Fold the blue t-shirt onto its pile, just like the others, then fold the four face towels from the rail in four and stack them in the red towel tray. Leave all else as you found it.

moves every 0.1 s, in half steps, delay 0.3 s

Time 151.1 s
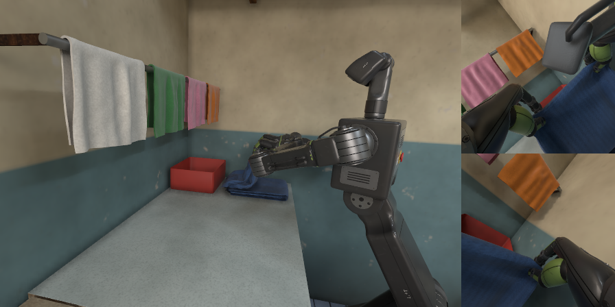C512 R548567597443574535438433540002t521535625i522554627m509552627r487548622l473549609e662576561 L538568550443574536563567461003t514466624i520449626m509448627r487453621l472451609e533559464

L501496496e486438510
Le490438509
R501498496 L503498495e494442508
R505502497 L507502494e500468506
R511508495499500498500 L512508493e503492505
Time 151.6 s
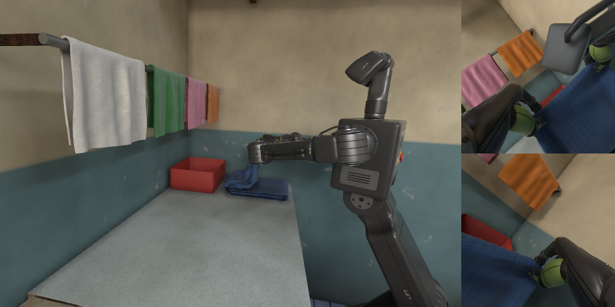C512 R548567597443574535438433540002t521535625i522554627m509552627r487548622l473549609e662576561 L538568551443574536563567461003t514466624i520449626m509448627r487453621l472451609e530545467

R519512495 L519512493498500499500e508510506
R525516493499500498500 L523516492497500497500e510514508
R529520492499498496500 L528520490
R529524492 L530522490499498498500
R529524492499500498500e530506490 L530524490499498496500
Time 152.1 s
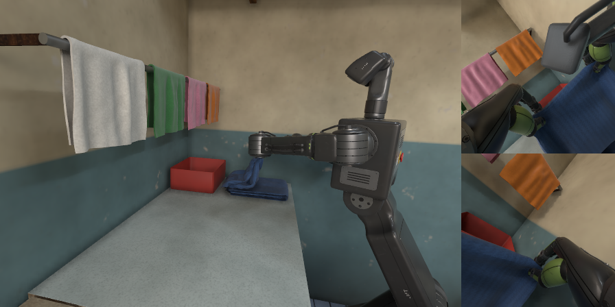C512 R552571596444575535437434540002t521535625i522554627m509552627r487548622l473549609e666576560 L542571550444575535564566460003t514466624i520449626m509448627r487453621l472451609e531543469

R531524492499500496500e530504490 L530524490
R530524490499498496500 L530524490498500499500
R530524490499498496500 L530522490497498497500
R531524492 L530522490
R531522492497498497500 L528524490499498496500
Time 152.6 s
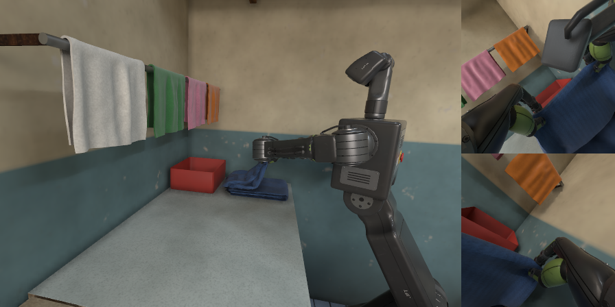C512 R560578594445577533434436539002t521535625i522554627m509552627r488548622l473549609e675576558 L550578548445577533566564460003t514466624i520449626m509448627r487453621l472451609e536548472

R529524492497498497500 L528524490497498497500
R529524494499498496500 L530526490497498497500
R531526492499498496500 L530524490499498496500e522508513
R531524492497498497500 L530524490499498496500e522486519
R529526492497498497500 L530524490499498496500t506462482e523470525
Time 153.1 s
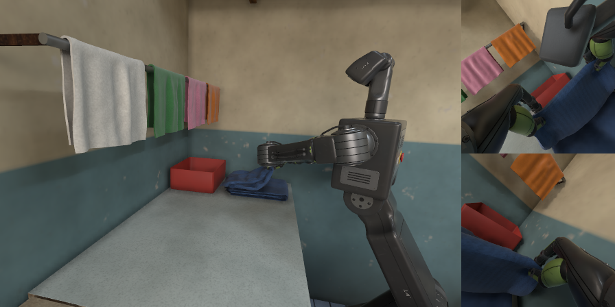C512 R568585593447579531431439539002t521535625i522554627m509551627r488548622l473549609e685574556 L558585546447579530568561460003t514466624i520449626m509448627r487453621l472451609e541553474

R529524492499498496500e525500485 L530524490497498497500e525470524
R531524492498498494500e524504481 L528524490497498497500e528478521
R531524492 L530522490497498497500m496514493e528482519
R531524492497498497500 L532522489498498494500e529494517
R531522492497496495500 L530520490498496494500e529498515
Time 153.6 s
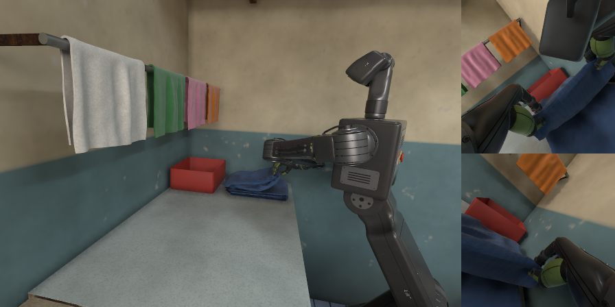C512 R576593591450582528428442539002t521535625i522553627m509551627r488548622l473549609e692573552 L567593544449581528571558460003t514466624i520449626m509448627r487453621l472451609e548548480

R529518492498496494500 L528520490497496495500e528498513
R525518493498498494500 L525518493497498495500e526500512
R519512495499498496500 L519512493497498497500
R513508494 L512508493
L507502496499500498500
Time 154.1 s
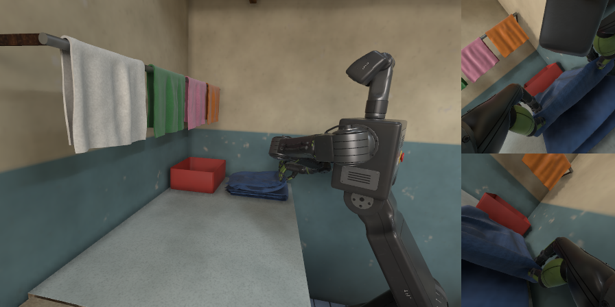C512 R584599590452584525425446539002t521535625i522553627m509551627r488548622l473549609e699569551 L575599543452584525575554461003t514466624i520449626m509449627r487453621l472451609e555547484

hold
hold
R501498498
L501498496
hold
hold
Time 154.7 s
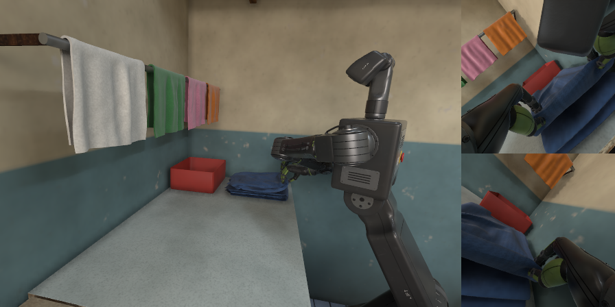C512 R586601589453585525424447538002t522535625i522553627m509551627r488548622l473549609e701568550 L576601543453585524575553461003t514466624i520449626m509449627r487453621l472451609e556548484

hold
R501500498 L499500496
R501504498500498500500 L499504496500498500500
R501508498
R503508497499498498500
R503506497
R501500498500498500500
hold
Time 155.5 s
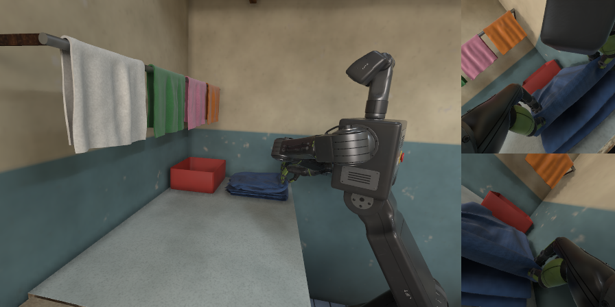C512 R586603589452585524424447537002t522535625i522553627m509551627r488548622l473549609e701568550 L576602542453585524576553461003t514466624i520449626m509449627r487453621l472451609e557549484

hold
hold
R501500498t499538481i497477489 L501502498501500498500t506463482i499520490
R503502497t497525489i498487495m496496496r499507501l498506501 L501504498t504475490i500509496m496505496r500495500l498493501
R503502497t494501498i500508500m496512499r499518501l498520501 Lt502498498i501490500m496489498r499484501l498483501
R503502497500498500500t494485500i500518499m497521499r499525500l498524500 Lt501513500i500479500m496479499r500474501l500475500
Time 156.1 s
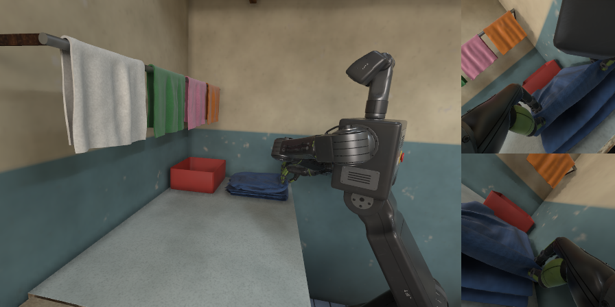C512 R587603589452585523423447537002t522535625i522553627m509551627r488548622l473549609e701567550 L576602542453585524576553461003t514466624i520449626m509449627r487453621l472451609e557549484

Rt494481500i500519499m498517499r501519499l501517499 Lt501518501i500480499m498481499r500480500l501482499
R501498496t497482500i500516498m499513499r501511499l501508499 L501498498t500517501i499484499m499486500r501490499
Rt499494500i500506499m500505500l502505499 Lt500506500i500494499m500495499r500495500l501495499
Ri500501500m500502500 Li500499500m500499500r500497500l501497500
Rt500502500 Li500502500
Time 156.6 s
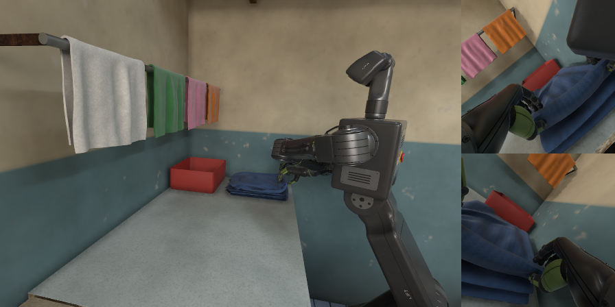C512 R587604589452585523423447536035t515521624i521572626m504571625r487573622l471573610e702567550 L576603542454585524576552462036t515479625i521428626m504428626r487429622l471427610e557549484

Lt500499500
Rt500501500 L499498496
R498498494
hold
L499496496
hold
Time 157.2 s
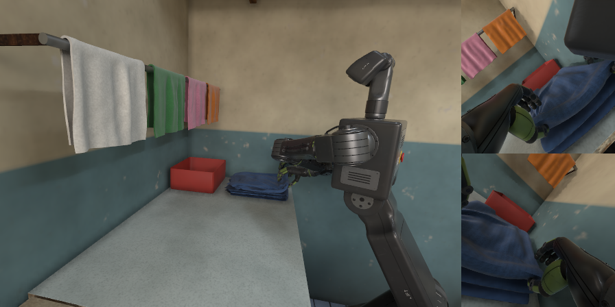C512 R587605589452585523423447536041t515519624i521575626m504574625r487575622l473577609e702567550 L576603542454585524576552462041t516481624i521426625m504425626r487425622l472423609e557549484

hold
R501496498t500495500i500505500m500505500r500505500l500505500 Lt499505500i500495500m500495500r500495500l500495500
R501494498t500483500i500517500m500517500r500515500l500515499 Lt499517500i500483500m500483500r500485500l500485499
Rt500476500i500521500m500521501r500519501l500521496 Lt500524500i500479500m500480500r500479500l500479496
R501496498i500517500m500518500r500518499 L501496496m500482500r500483500
R501496498i500509499r500511499 Li500490500r500489500l500493497
R501494496 L499496498
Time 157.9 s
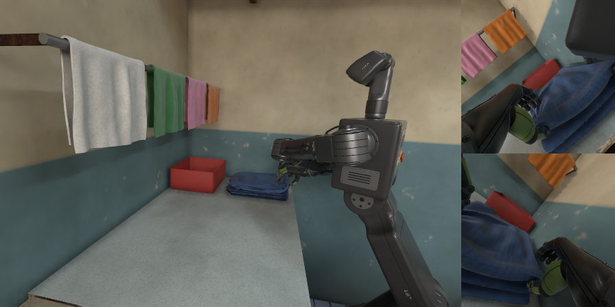C512 R587604589452585523423447536062t515508625i521586626m504586625r487585622l472588609e702567550 L576603542454585524576552462062t515492625i521414626m504414626r487415622l472411609e556549484

L499496498i500498500
R501496498
R501496498 L499496496
R501496498
R501494496 L501496498
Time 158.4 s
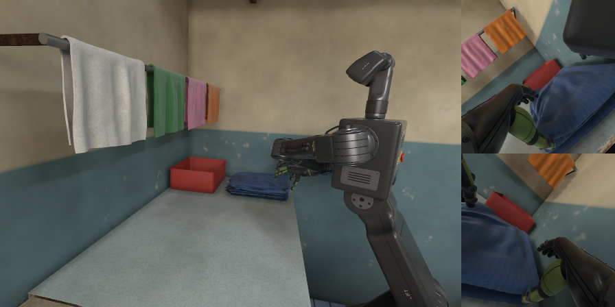C512 R587604588452585523423447536090t515494624i521599625m504599625r487600622l473599605e702566550 L576602542454585524576552462090t515506624i521401625m504401626r487400622l472401605e556549484

L501496498
R501496498
R501496498 L499496496
R501494498
R501494498 L499496498
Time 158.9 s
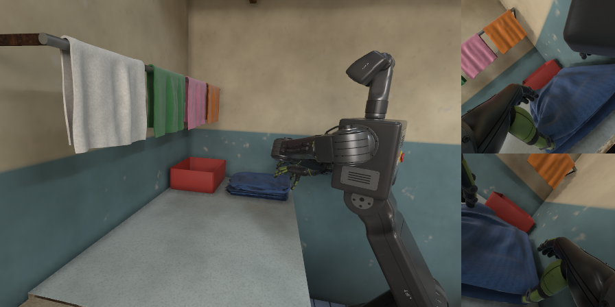C512 R588603588452585523423447536090t515494624i521599625m504599625r487600622l473599605e702566550 L576602542454585524576552462090t515506624i521401625m504401626r487400622l472401605e556549484

R501494498
L501496498
hold
hold
hold
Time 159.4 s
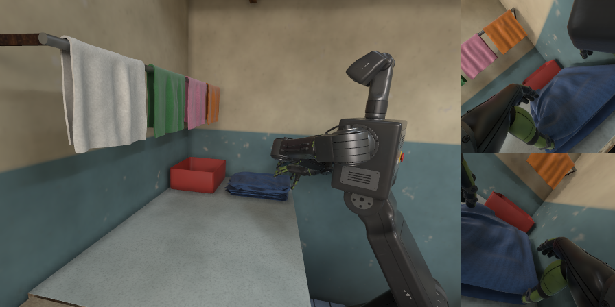C512 R588602588452585523423447536090t515494624i521599625m504599625r487600622l473599605e703565550 L576601542454585524576552462090t515506624i521401625m504401626r487400622l472401605e556549484

R499490496499500498500t500512500i500487500m500488500r500488500l500495502 L499492496497504497500t500488500i500512500m500511499r500511500l501510504
R498480492e499492504 L498484494496508493500
R497470490497502497500t500511500i500489500m500488500r500488500l500493503e500486508 L495478489493512489500t500489500i500511500m500511500r500511500l500510503e465496485
R495466489496502493500t500503500m500495500r500495500l500492503e498478515 L490470486493516488500t500497500r500504500l500505501e454504475
R493460488m500499500e494474518 L487464483495518489500i500501500m500501500r500507500l500505500e449506470
R490456486499500498500t500507500i500496500m500499500r500499500l500496501e496476516 L484458477500518492500t500492500i500504500m500501500l500504500e450502468
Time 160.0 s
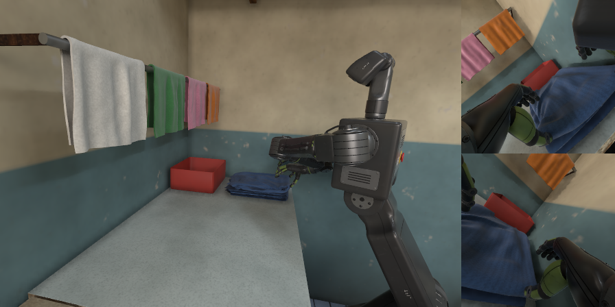C512 R588599588454586522423449537066t515506625i521586625m504587625r487588622l473594607e703563552 L576599542459588523576547456067t516494625i521413625m504412625r487411622l473411609e552547482

R488456485501498502500t500503500i500499500e496486509 L473456468509516502500t499497500i500501500m500502500r500501500l500499500e446510461
R485458483502496506500t500505500i500497500m500497500e497494505 L460452459520514513500t500493500i500504500m500504500e444516453
R481460482505494509500t500499500i500501500m500499500 L446454452523512517500t500502500i500499500m500501500e437516442
R479460483505494509500m500501500 L435452451526512518500e431498436
R479462483505496509500i500502500m500501500 L430450457526512518500e433474435
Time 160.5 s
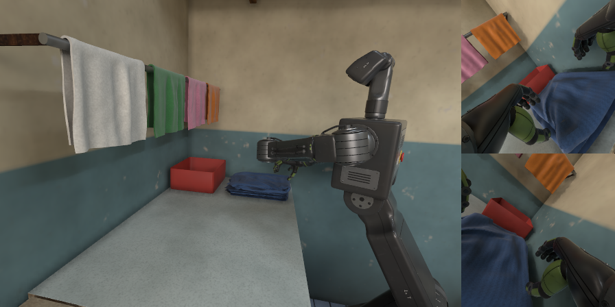C512 R585588584454586521422450537058t515511625i521583625m504584625r487585622l473587609e701559555 L570587535465587533569548446057t515489625i521417626m504416625r487416622l472414609e536549471

R479464485505496509500 L433452466526512518500e440458437
R481466484505496509500 L441454483524510519500
R483470484503496510500 L449454497524508519500
R484472486503496510500 L454456506524508520500
R484470486504496507500 L453458509523506523500
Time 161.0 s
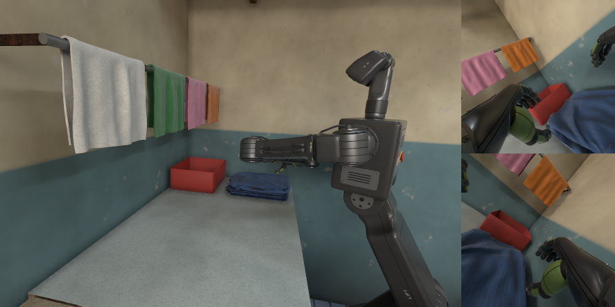C512 R578578580445581522425441531059t515510625i521584625m504584625r487585622l473587609e699561555 L551573527456568558551572454060t515491625i521416626m504416625r487415622l472413609e519543454

R483472484504496507500 L450458507522506521500e482468470
R483474484502496508500 L450458507524506520500e487470475
R483476484502496508500 L452458507524506520500
R484476486504496507500 L453458509524506520500
R486480485504496507500 L455458508525504522500
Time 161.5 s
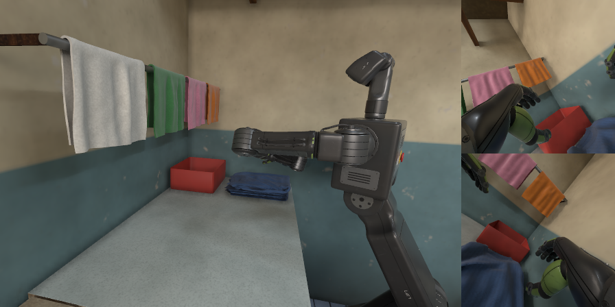C512 R574572577439576522428435527059t515510625i521584625m504584625r487585622l473587609e696564556 L539562530449547572534588467060t515491625i521416626m504416625r487415622l472413609e514535445

R486480487502496508500 L455458508525504522500
R486482487502496508500e493506504 L456460508522506521500e491502475
R487484489502498508500e485516500 L458458507523504523500e492506479
R489486489502498506500 L461458510521502523500
R489486489502498506500 L465458516521502525500
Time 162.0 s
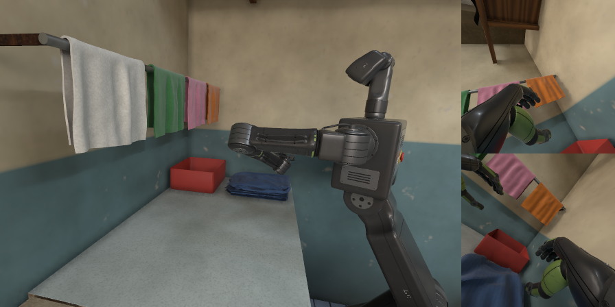C512 R569566574433571521433429522059t515510625i521584625m504584625r487585622l473587609e692567557 L525549533446516583512599489060t515491625i521416626m504416625r487415622l472413609e511532438

R489486489 L466460521521500525500
R489486490503498503500 L468460527519500526500
R489488490503498505500 L470458529519502526500e510492528
R489490490502498506500 L473458530521502523500e514492536
R492490492501498504500 L476462527518500522500
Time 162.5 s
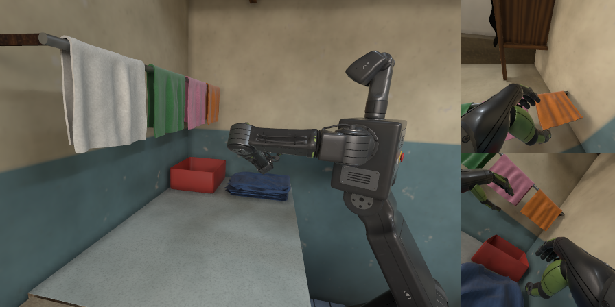C512 R566563572430568521435427520059t515510625i521584625m504584625r487585622l473587609e689570557 L516538539446490584490599506060t515491625i521416626m504416625r487415622l472413609e511532439

R492492494501498504500 L480468524516500521500
R494496493 L484474519512500515500
R496496493501500502500 L487482514509500510500
L493488506505500505500
L499494498
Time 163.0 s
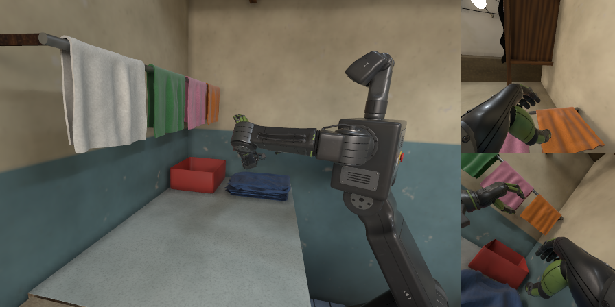C512 R563561571427565521438424518059t515510625i521584625m504584625r487585622l473587609e686573556 L510528547451466581470593521060t515491625i521416626m504416625r487415622l472413609e515532448

hold
hold
hold
R499498496499498502500
R498496492497498503500
R497494488491498505500
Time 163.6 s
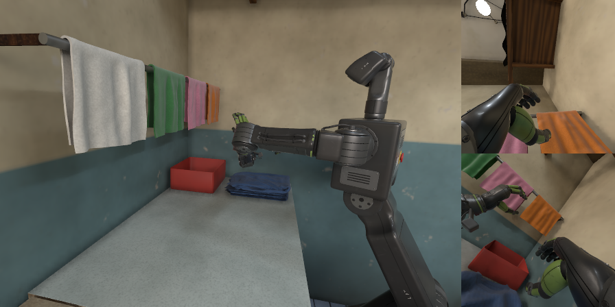C512 R563561570427564521438424518059t515510625i521584625m504584625r487585622l473587609e686573556 L509527548452464580468592523060t515491625i521416626m504416625r487415622l472413609e515532449

R493490481485494506500e495496503
R491488475479492508500e495492505
R491486473474492511500e495494505
R489484468468490513500e493498506
R488480464462488514500e491498506
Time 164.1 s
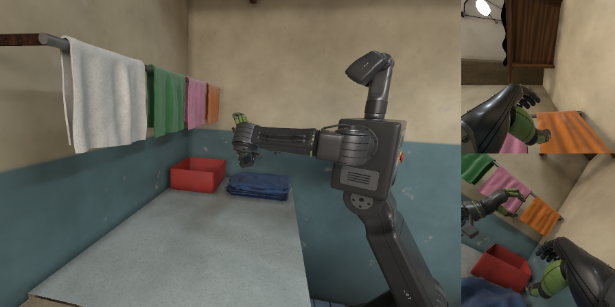C512 R562560568423563513440423523059t515510625i521584625m504584625r487585622l473587609e685573556 L509527548452464580468592523060t515491625i521416626m504416625r487415622l472413609e515532449

R488474462459486515500e491496506
R489472459452484515500e489494507
R489470458446482514500e489494507
R490466455442480516500e488494509
R492460456438478517500e488494509
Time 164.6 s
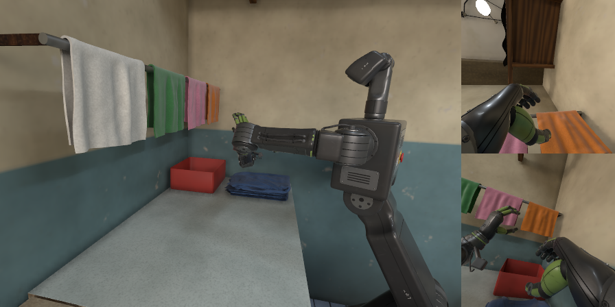C512 R559555558416552483446428543059t515510625i521584625m504584625r487585622l473587609e683572558 L509527548452464580468592523060t515491625i521416626m504416625r487415622l472413609e515532449

R497456457433476514500e488492509
R500452461429474513500e488490509
R501452465425472512500e488490509
R502450468422470511500e486492510
R503448474420470509500e487490512
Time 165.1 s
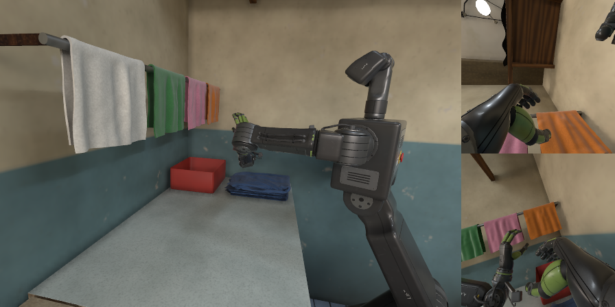C512 R557543545419518444442454568059t515510625i521584625m504584625r487585622l473587609e681571560 L509527548452464580468592523060t515491625i521416626m504416625r487415622l472413609e515532449

R506448482415466508500
R507448488413464507500
R507452496412462505500e486488510
R507454502410460503500e487484512
R506460509409458502500e487484512
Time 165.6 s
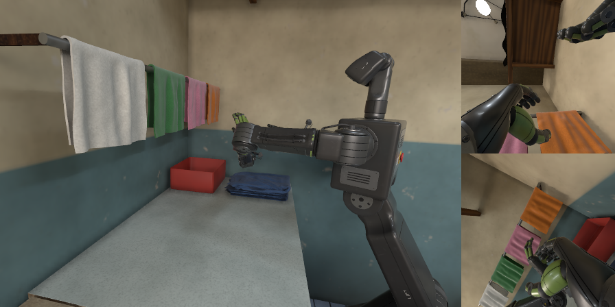C512 R558527539440460430423502564059t515510625i521584625m504584625r487585622l473587609e677569562 L509527548452464580468592523060t515491625i521416626m504416625r487415622l472413609e515532449

R506464515409456502500e487486512
R503468520412454503500e487484512
R500474523412454503500e484484510
R498482525411454501500e486484510
R495488528411454501500e486486510
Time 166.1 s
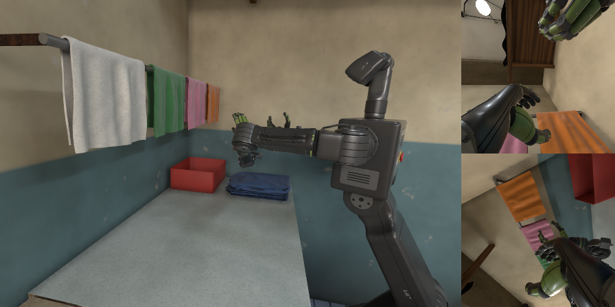C512 R561515544463412469407535510059t515510625i521584625m504584625r487585622l473587609e674565565 L509527548452464580468592523060t515491625i521416626m504416625r487415622l472413609e515532449

R495492528414454504500e486486510
R493496527417454506500e486486508
R493500527419454505500e488486507
R492504525421456507500e489486507
R492508525424458510500e489488507
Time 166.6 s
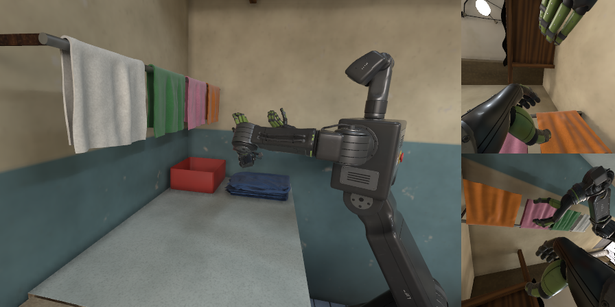C512 R560512556464414536420509441059t515510625i521584625m504584625r487585622l473587609e671561568 L509527548452464580468592523060t515491625i521416626m504416625r487415622l472413609e515532449

R492508523426460511500e488486507
R491510521428462511500e489488507
R493508519433464512500e491488506
R494508518438466515500e491488505
R496510518440470516500e491488505
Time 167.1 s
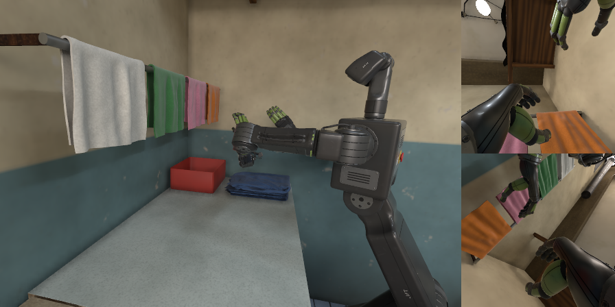C512 R557515564450446567446458427059t515510625i521584625m504584625r487585622l472587609e668557570 L509527548452464580468592523060t515491625i521416626m504416625r487415622l472413609e515532449

R496510516444474515500e491488505
R497508513448476516500e491490505
R499506511452478515500e493490504
R499508511456480514500e492494502
R501506510462484514500e495490503
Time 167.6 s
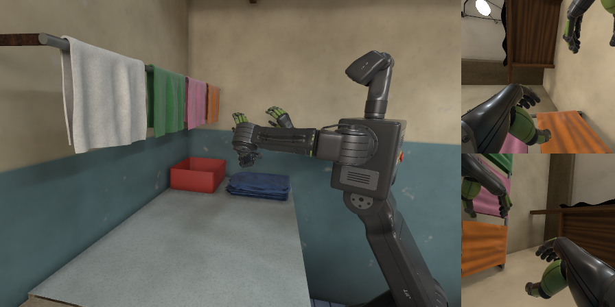C512 R555520570434479572474416452059t515510625i521584625m504584625r487585622l472587609e667553571 L509527548452464580468592523060t515491625i521416626m504416625r487415622l472413609e515532449

R501506510466486513500e492492502
R500504508470490512500e492496502
R502502506476492511500e492494502
R501502504480492510500
R501502504484494509500e499496502
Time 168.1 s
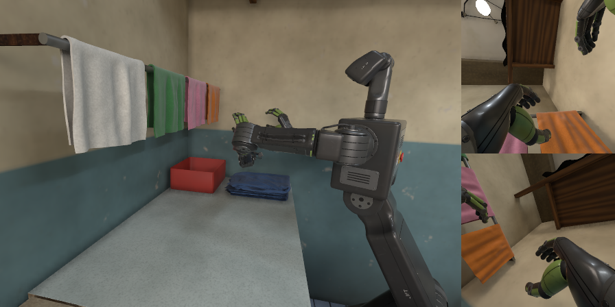C512 R554523573424496565492402484059t515510625i521584625m504584625r487585622l472587609e666551572 L509527548452464580468592523060t515491625i521416626m504416625r487415622l472413609e515532449

R501500502489496505500
R502496499495498503500
hold
R501498496
hold
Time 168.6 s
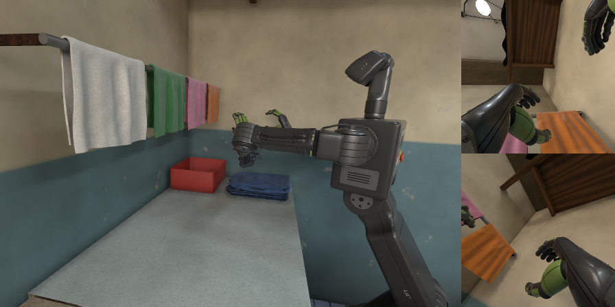C512 R554524575420500560500400499059t515510625i521584625m504584625r487585622l472587609e665550572 L509527548452464580468592523060t515491625i521416626m504416625r487415622l472413609e515532449

R499498496
hold
R494498502501500502500
R489498511503502505500
R479500522506504509500
R469502531508504514500
R460504538511506518500e448516497
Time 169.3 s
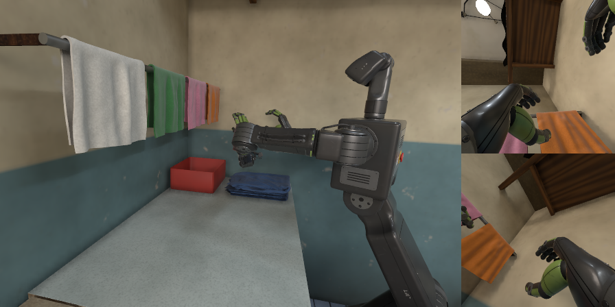C512 R553524576420499560501400499059t515510625i521584625m504584625r487585622l472587609e664551572 L509527548452464580468592523060t515491625i521416626m504416625r487415622l472413609e515532449

R456504545511506520500
R455502547511506520500
R455504547511508520500
R458502544511508520500
R461502539511506518500
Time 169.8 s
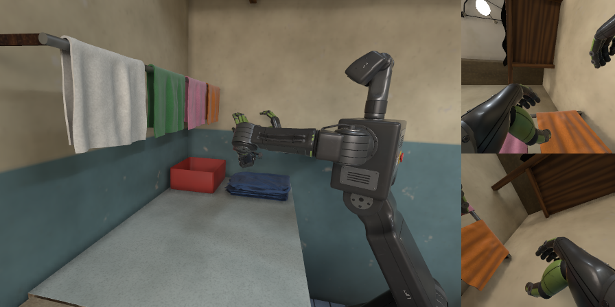C512 R543525587425481563516402490059t515510625i521584625m504584625r487585622l472587609e650556570 L509527548452464580469592523060t515491625i521416626m504416625r487415622l472413609e515532449

R470502533508506514500
R477500523506504509500
R489498511503502505500
R497496503
hold
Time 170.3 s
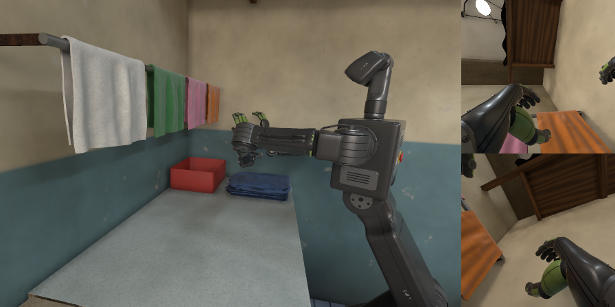C512 R532526599433463565531407479059t515510625i521584625m504584625r487585622l472587609e632558566 L509527548452464580469592523060t515491625i521416626m504416625r487415622l472413609e515532449

hold
hold
hold
Re495516491
R501498496e496530485
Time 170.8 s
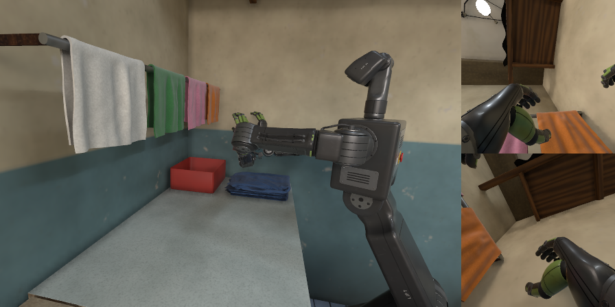C512 R532525600434462565532408479059t515510625i521584625m504584625r487585622l472587609e631558565 L509527548452464580468592523060t515491625i521416626m504416625r487415622l472413609e515532449

Re495534483
Re493532483
Re496526485
hold
R501498498
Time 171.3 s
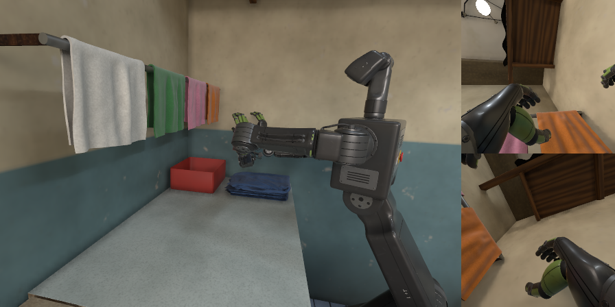C512 R532526600434462565532408479059t515510625i521584625m504584625r487585622l472587609e631565562 L509527548452464580469592523060t515491625i521416626m504416625r487415622l472413609e515532449

hold
hold
hold
B503497505
B511489519
B522480537
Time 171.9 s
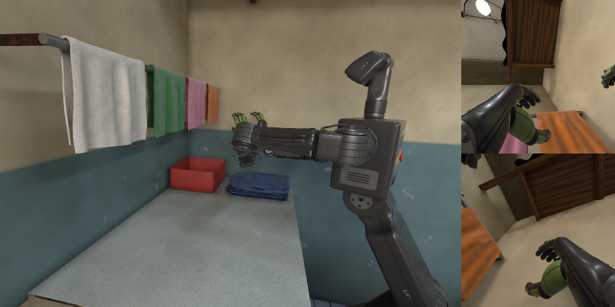C512 R532526600434462565532408479059t515510625i521584625m504584625r487585622l472587609e631567561 L509527548452464580469592523060t515491625i521416626m504416625r487415622l472413609e515532449

B531472552
B536468560
B537467562
B534470557
B527476546
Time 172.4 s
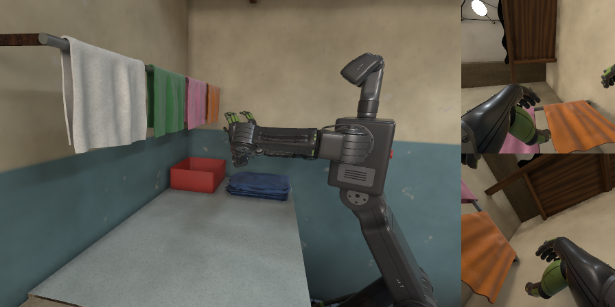C512 R507526601425462554535408484059t515510625i521584625m504584625r487585622l472587609e611566577 L493527546441464572465592518060t515491625i521416626m504416625r487415622l472413609e514532449

B517485530
B507494512
hold
hold
hold
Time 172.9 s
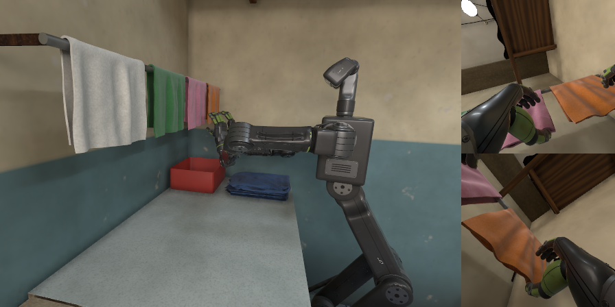C512 R484526598418462543537408489059t515510625i521584625m504584625r487585622l472587609e590567589 L477527542431464563463592513060t515491625i521416626m504416625r487415622l472413609e512531448

hold
hold
hold
hold
hold
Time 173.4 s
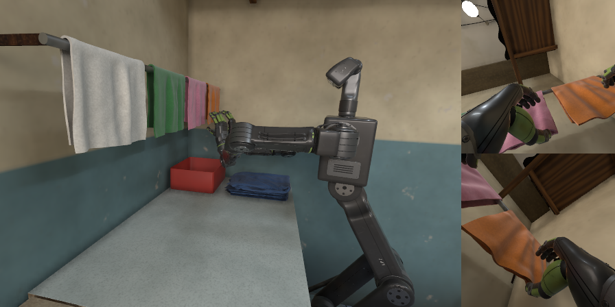C512 R484526598418462543537408489059t515510625i521584625m504584625r487585622l472587609e590567589 L477527542431464563463592513060t515491625i521416626m504416625r487415622l472413609e512532449

hold
hold
hold
hold
hold
